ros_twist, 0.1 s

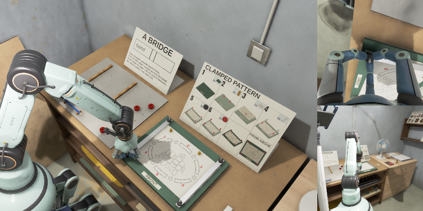R 313 -244 38, 0 1 -100, 98 -21 0, 15, tips 0 -16 132, 13 7 132, -13 7 131. Base. Camera -45 -781 1147, 44 45 -78, 72 -70 1

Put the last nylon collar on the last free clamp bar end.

twist: {linear: {x: 0.000, y: 0.000, z: -0.012}, angular: {x: 0.00, y: 0.00, z: 0.00}}
gripper: {position: 0.000}
thumb: {thumb_x: 0.000, thumb_y: 0.000, thumb_z: 0.000}
index: {index_x: 0.000, index_y: 0.000, index_z: 0.000}
middle: {middle_x: 0.000, middle_y: 0.000, middle_z: 0.000}
cmd_vel: {linear: {x: 0.000, y: 0.000}, angular: {z: 0.00}}
